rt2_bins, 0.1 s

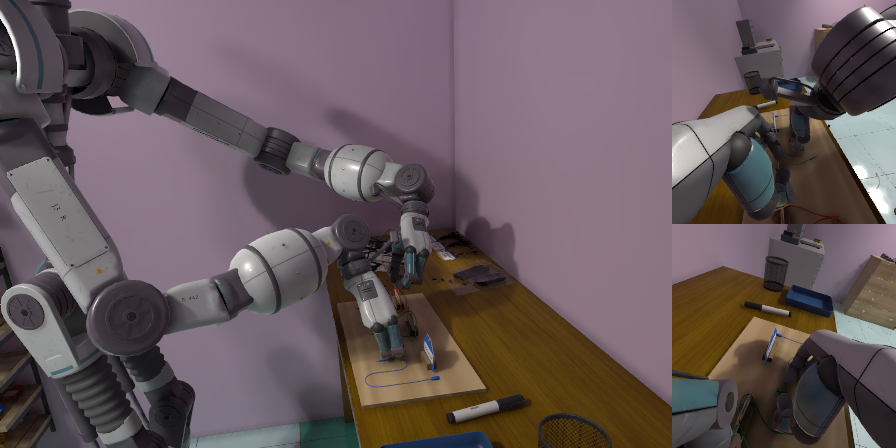R 655 -99 7, 27 12 -95, 10 -99 -10, 7, tips 24 38 133, 26 77 134, 9 55 93. L 669 27 90, -36 -13 -93, -31 95 -1, 4, tips 24 -40 133, 27 -76 135, 9 -54 93. Base. Camera 622 -949 535, -8 96 -28, 99 6 -8

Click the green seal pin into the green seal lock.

0 128 128 128 128 128 128 252 128 129 128 128 128 128 128 128 128 128 128 128 128 128 128 248 128 128 128 128 128 128 128 128 128 128 128 128
